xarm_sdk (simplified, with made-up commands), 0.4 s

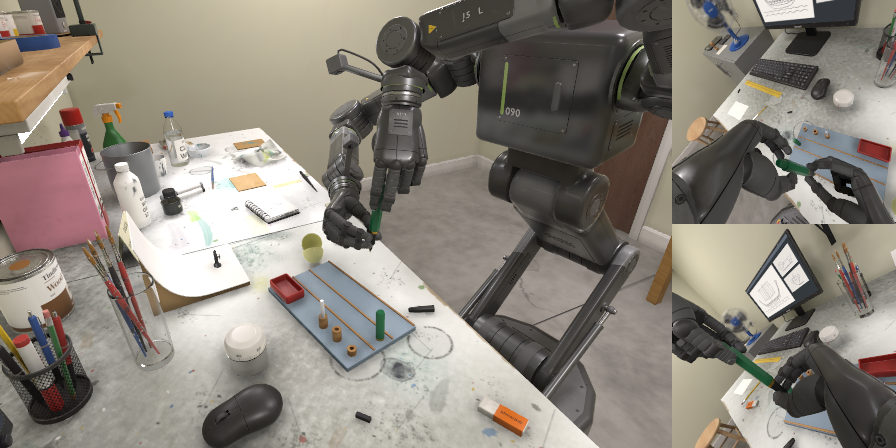R 507 -9 141, -8 97 -22, 100 9 3, 6, tips 15 35 125, 23 57 125, 6 56 125, -10 43 56, -22 42 51. L 508 19 232, -3 -23 -97, -61 -77 20, 26, tips 15 -26 125, 24 -67 126, 7 -67 125, -10 -40 66, -22 -39 60. Base. Camera 898 478 511, -48 -73 -48, -82 57 -4
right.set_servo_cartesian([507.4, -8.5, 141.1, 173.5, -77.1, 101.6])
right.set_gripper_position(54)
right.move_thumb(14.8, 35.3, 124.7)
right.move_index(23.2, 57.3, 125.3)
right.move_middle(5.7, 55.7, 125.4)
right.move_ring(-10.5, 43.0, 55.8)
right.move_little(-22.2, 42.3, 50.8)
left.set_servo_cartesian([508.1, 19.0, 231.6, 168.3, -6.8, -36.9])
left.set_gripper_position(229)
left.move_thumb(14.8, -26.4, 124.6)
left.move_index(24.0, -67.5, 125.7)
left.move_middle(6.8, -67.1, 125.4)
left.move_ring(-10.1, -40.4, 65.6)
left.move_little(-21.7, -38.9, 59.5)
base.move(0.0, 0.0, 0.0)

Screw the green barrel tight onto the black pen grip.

right.set_servo_cartesian([507.8, -8.9, 141.2, 173.6, -77.0, 101.5])
right.set_gripper_position(0)
right.move_thumb(15.3, 51.5, 119.4)
right.move_index(22.0, 50.5, 122.4)
right.move_middle(5.2, 47.6, 121.8)
right.move_ring(-10.7, 43.2, 55.6)
right.move_little(-21.8, 42.3, 50.6)
left.set_servo_cartesian([508.1, 17.1, 231.6, 166.3, 2.6, 2.1])
left.set_gripper_position(134)
left.move_thumb(14.8, -32.4, 124.6)
left.move_index(24.0, -61.3, 125.7)
left.move_middle(6.8, -61.9, 125.4)
left.move_ring(-10.2, -40.4, 65.4)
left.move_little(-21.4, -38.9, 59.5)
base.move(0.0, 0.1, 0.0)
